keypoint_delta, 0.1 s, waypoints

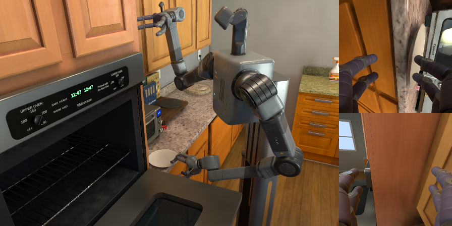R -130 140 1395, -64 16 -75, -77 -9 63, 151, tips 22 -87 176, 22 87 176, -22 87 176, -22 -87 176. L 16 966 1326, -70 48 52, -38 -87 30, 78, tips 22 49 176, 22 -48 176, -22 -49 176, -22 50 176. Camera 956, -2 41 91, 100 4 0

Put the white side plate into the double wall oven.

R500500500 L494484508508523493494484503t500488500i500512500m500512500r500488500
